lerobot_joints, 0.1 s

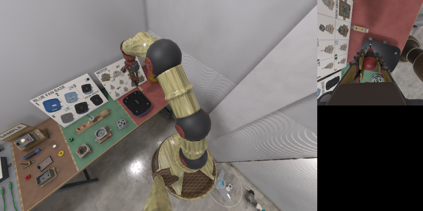R joints -13 23 22 73 0 61 65, 680 152 1050, 0 0 -100, -79 -61 0, 28. Torso joints 230. Camera 43 172 1704, 47 -16 -87, -32 -95 0
{"j1.pos": -13.0, "j2.pos": 23.4, "j3.pos": 22.0, "j4.pos": 73.3, "j5.pos": 0.3, "j6.pos": 60.9, "j7.pos": 65.3, "grip.pos": 21, "t1.pos": 230.1}

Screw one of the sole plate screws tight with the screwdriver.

{"j1.pos": -13.2, "j2.pos": 23.2, "j3.pos": 22.1, "j4.pos": 73.4, "j5.pos": 0.0, "j6.pos": 60.6, "j7.pos": 34.1, "grip.pos": 0, "t1.pos": 230.1}
